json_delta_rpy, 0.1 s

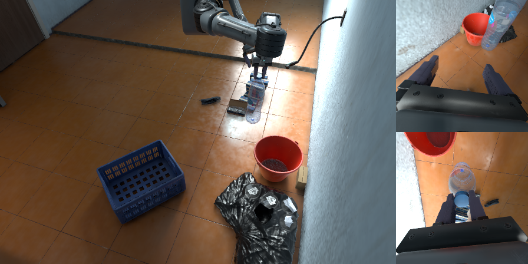R 301 -201 541, 0 0 -100, -99 -11 0, 30. L 310 74 437, 42 -70 -59, -90 -42 -13, 94. Base. Camera 162 -1375 1398, -11 66 -74, 99 12 -5

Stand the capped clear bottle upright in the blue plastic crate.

{"right": {"grip": 0.00}, "base": {"forward": -18.2, "left": -25.1, "turn_left": -3.1}}
